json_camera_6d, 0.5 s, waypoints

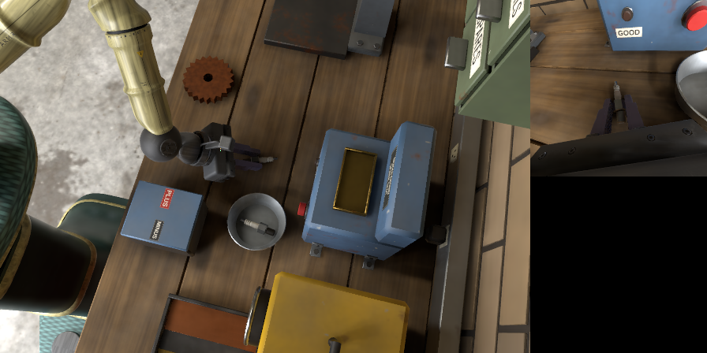R -23 -37 984, 76 12 63, 11 94 -32, 22. Camera 938, -2 -32 -95
{"arm": {"position": [-0.023, -0.037, 0.984], "rotation": [0.636, -0.315, -0.705, 0.111, 0.941, -0.320], "gripper": 0.022}}

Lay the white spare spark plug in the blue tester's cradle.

{"arm": {"position": [-0.026, -0.045, 0.962], "rotation": [0.635, -0.316, -0.705, 0.113, 0.941, -0.320], "gripper": 0.000}}
